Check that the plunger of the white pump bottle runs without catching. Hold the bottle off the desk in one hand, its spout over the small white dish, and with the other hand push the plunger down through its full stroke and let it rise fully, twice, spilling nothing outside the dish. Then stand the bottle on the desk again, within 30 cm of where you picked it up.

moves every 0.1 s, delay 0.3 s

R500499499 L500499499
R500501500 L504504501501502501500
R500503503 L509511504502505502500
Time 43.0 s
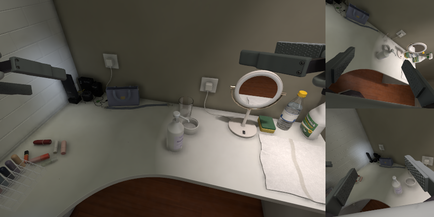C539 R543529327443519580582507557104e632548257 L435548331538557572590458486104e364541261

R500505506499501499500 L513517508503508503500e500515512
R500505508 L515518510503509503500e499506498
R499504507499501499500 L515518509503509503500e497496484
R500504505 L514518507503508502500e498495485
R500506507499501499500 L518523509504511503500e499503497
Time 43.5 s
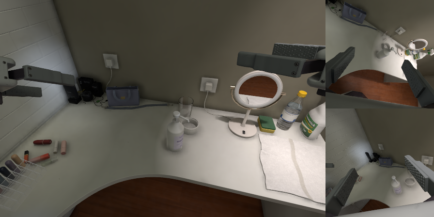C539 R543531329443520580582507557104e632548258 L440554334543557571589462477104e364545263

R499510514498501499500 L525532515505515505500e500510512
R498515521497502498500 L531542521506518506500e502515522
R498517525496502498500 L534546523507519506500
R498517525496502497500 L534547522507519506500
R499516523497502498500 L534546520506518506500
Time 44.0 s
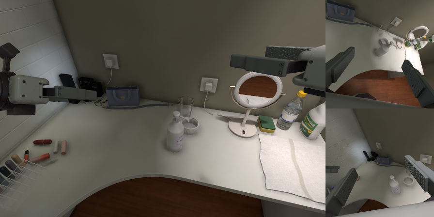C539 R542535335445523580583507555104e629550264 L450567341553556564585470456104e363547265

R499516522497503497500 L534547519506516505500
R499517523497503498500 L534548520506515505500
R498517524497503497500 L533549520505514505500
R498518525496502498500 L533548520505514505500
R499517524496502498500 L533548519504512504500
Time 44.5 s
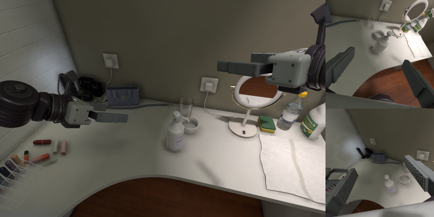C539 R541543347449530581586506551104e624553271 L465590352564555553571483431104e369561281

R499516523497502498500 L533549519504511504500
R499515521497503497500 L533550519504510504500
R499514520 L532549519504509503500
R499512518498502498500 L531548518503508503500
R499511516498502499500 L529545517503507503500
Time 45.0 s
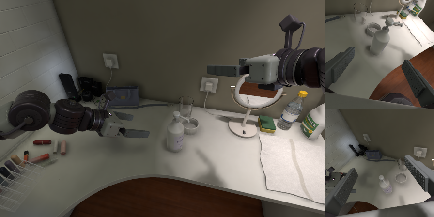C539 R540552359453537580588506548104e619555278 L481614362570557543556493417104e381581295

R500509513498502499500 L526539515503507502500
R500508510498501499500 L522533512502505502500
R500505507 L516525509501504501500
R500503505499501499500 L512518506501502501500
R500502503 L507510504501501501500
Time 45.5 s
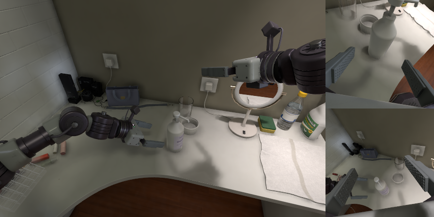C539 R539558367457541580589505546104e614557282 L494634370573558536545499411104e395594303

hold
hold
R500499498
hold
hold
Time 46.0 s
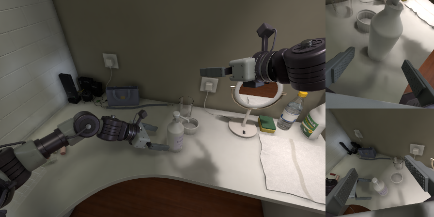C539 R539559369458542580589505545104e613557283 L497639372573559535543500410104e400597305

hold
R500499498
R500498497 L500498498
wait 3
L501500500
L507502502
L514506505
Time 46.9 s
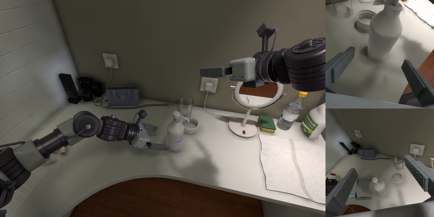C539 R539559369458542580589505545104e613557283 L497639372573559535543500410104e399597305

L523509509
L528510513
L531509513
L528508512
L521504509
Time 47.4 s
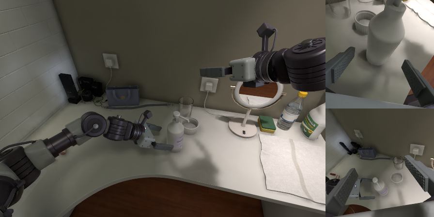C539 R539559369458542580589505545104e613556283 L505642376573559535543500410104e407599308

L514502505
L507500502
L503500500
hold
hold
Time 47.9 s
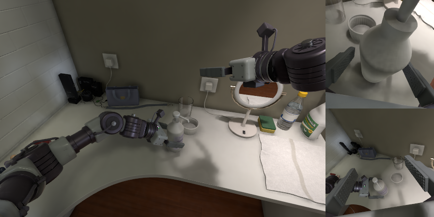C539 R539559369458542580589505545104e613556283 L514645380573559535543500410104e416601312

L501500500500500500460
L502501500500500500460
L502501500500500500460
L501500499500500500460
L500499499500500500460
L500499499501500500460
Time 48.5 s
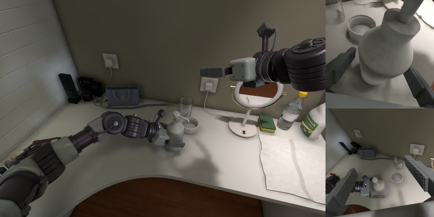C539 R539559369458542580589505545104e613556283 L515646380573559535543500410092e417601313

L500499499501500500460
L500499499500500500490
L500499499500500500490
L500499499500500500490
hold
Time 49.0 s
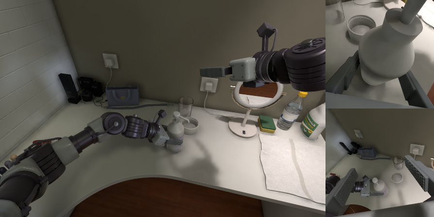C539 R539559369458542580589505545104e613556283 L515646380573559535543500410071e417601313

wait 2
R500504505499500499500 L500489499
R499508512498501499500 L500477500
R498515521497502498500 L502459505501498499500
R497519527496503497500 L502451511501496499500
R497523533496503497500 L506458528501493500500
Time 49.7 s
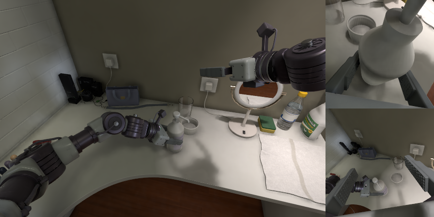C539 R539560370458543580589504545104e612557284 L515645380573559535543500410070e417600313

R497525537495503496500 L509473544500490500500
R498528540495504496500 L512490553500489500500
R498528540495504496500 L512497552500489500500
R497526537495504496500 L510501545501490500500
R497523534495504496500 L507499536501491500500
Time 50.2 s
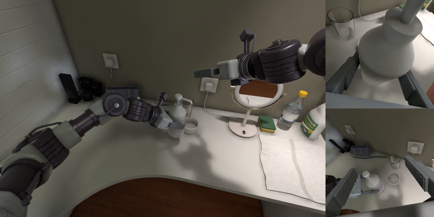C539 R537570386464551578591503541104e602558293 L517628393569559542552500415070e425591321

R497519529496503497500 L505499525501493500500
R498517524497503497500 L503498517
R499512517498502498500 L502499508501498500500
R500507511499502499500
R500503505
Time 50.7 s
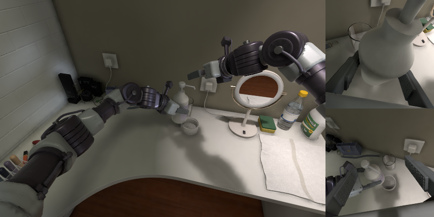C539 R536582403471560575593501536104e588556300 L521629411562559551564500423070e438587326

hold
hold
hold
hold
hold
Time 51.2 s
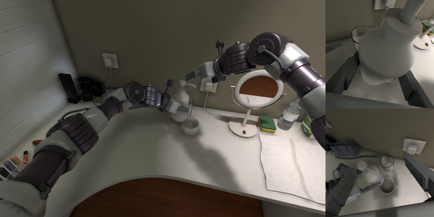C539 R535585407473561574594500534104e584555301 L521629413561559552564500424070e439587326

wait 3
R497500506
R494502515
R492505520
R492507519500500499500 L500498498500500499500
R495508513
R497510507
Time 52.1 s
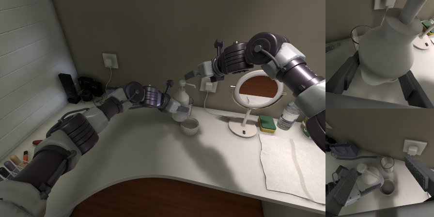C539 R534586411473561574594501534104e577554304 L521629413561559552564500424070e439587326

R500514501
R500516498
R500516497
R500516497
R501515497
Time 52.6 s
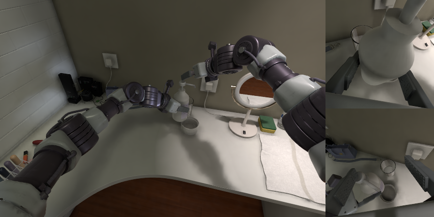C539 R532592417474562574594500534104e572555305 L522629413562559552564500424070e439587326

R501513496
R501511496
hold
hold
hold
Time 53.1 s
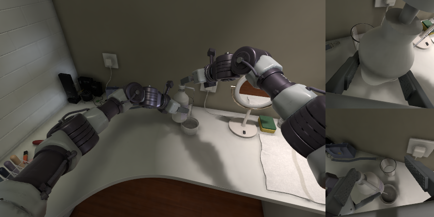C539 R532597417473560575594501534103e573559305 L521631413562560551565499424070e439587326

hold
R500502496
R500496496
R500489496 L500493498
R500486496
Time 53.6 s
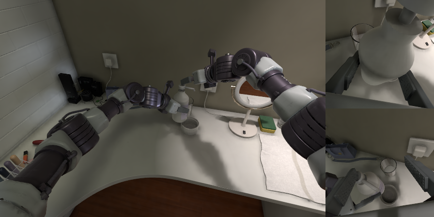C539 R532597417472560575594502534103e573558305 L521631413562560551565499424070e440587326

R500487496
R500491496
R500497497
R500501497
R500507497
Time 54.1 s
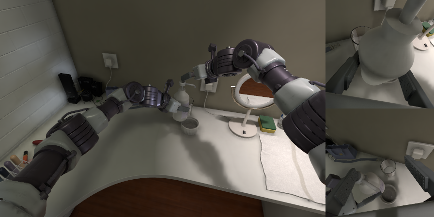C539 R532591417473561574594500534104e572554305 L522629413562558552564500424070e439587326

R500511496
R501515497
R501516497
R501516497
R501514496
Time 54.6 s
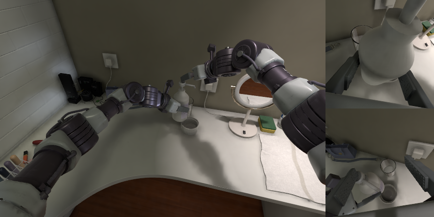C539 R532594417473561574594500534104e572556305 L521630413562559552564500424070e439587326

R501511496
R501509496
hold
hold
hold
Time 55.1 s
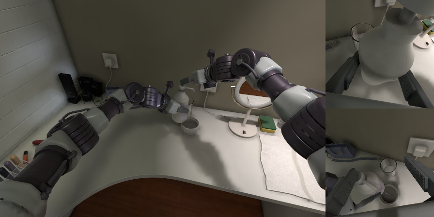C539 R532597417472560575594502534103e573559305 L521631413561560551565499424070e440587326

hold
hold
hold
hold
hold
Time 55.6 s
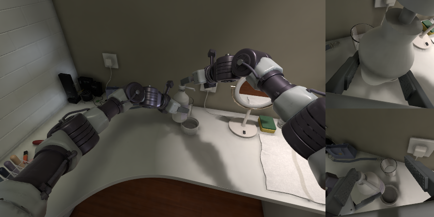C539 R532597417472560575594502534103e573559305 L521631413562560551565499424070e440587326

R501503496
R501496496
R500488496
R500484496
R500481496
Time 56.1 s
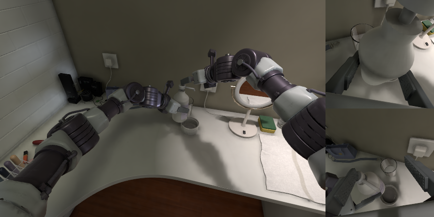C539 R532596417472560575594502534103e573558305 L522630413562559552565499424070e439587326

R501478494 L498500497
R504471487 L491502498
R508466478 L483503499
R513469465499500500500 L474506501
R514475456 L471509501
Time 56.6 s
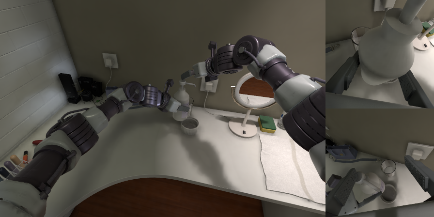C539 R532588416473561574594500534104e573551305 L522629413562558552564500423070e439587326

R516480452 L474515501
R516483453499500500500 L480520501
R515485458 L488522500
R512488465 L492520500
R509491473 L497517498
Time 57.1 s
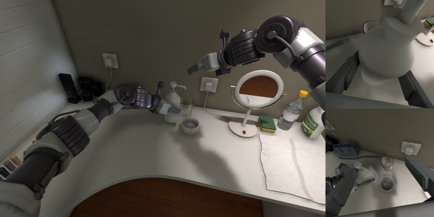C539 R538575400474562574594500533104e591550298 L510634415562559552564500423070e432589324

R506493481 L498515498
R503496489 L500511498
L500507498
L500503498
hold
